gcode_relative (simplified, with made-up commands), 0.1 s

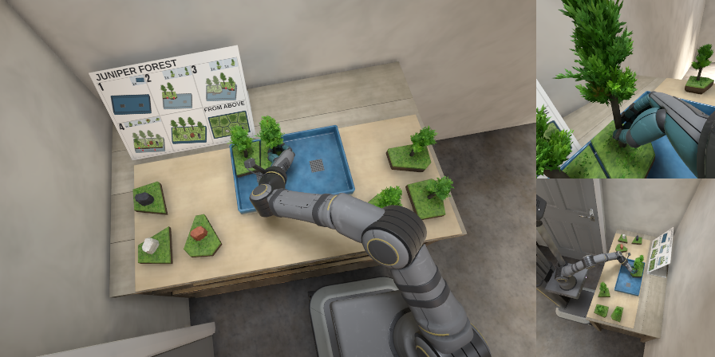R 607 260 112, 75 27 -61, 34 -94 0, 6, tips 12 28 104, 18 47 105, 3 47 105. Base. Camera 181 282 961, 37 1 -93, -15 -99 -7

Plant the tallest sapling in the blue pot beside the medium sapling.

G91 G1 X1.1 Y-0.7 Z-2.1 A0.0 B0.0 C0.0 S0.0
